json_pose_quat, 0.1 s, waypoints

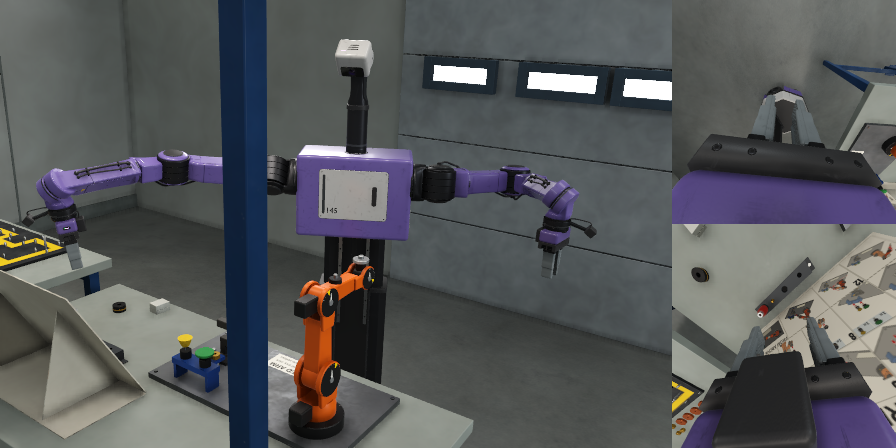R 364 -731 287, -7 12 -99, 87 49 0, 62. L 247 550 290, 0 -1 -100, 82 -57 1, 26. Base. Camera 1896 97 925, -95 -8 -31, -9 100 3
{"right": {"position": [0.364, -0.731, 0.287], "rotation": [0.061, -0.503, -0.862, -0.034], "gripper": 0.062}, "left": {"position": [0.247, 0.550, 0.290], "rotation": [0.004, 0.887, 0.462, 0.000], "gripper": 0.026}, "base": [0.000, 0.000, 0.000]}

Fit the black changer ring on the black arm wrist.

{"right": {"position": [0.246, -0.780, 0.187], "rotation": [0.074, -0.632, -0.769, -0.058]}, "left": {"position": [0.247, 0.549, 0.290], "rotation": [0.002, 0.888, 0.461, -0.001]}}
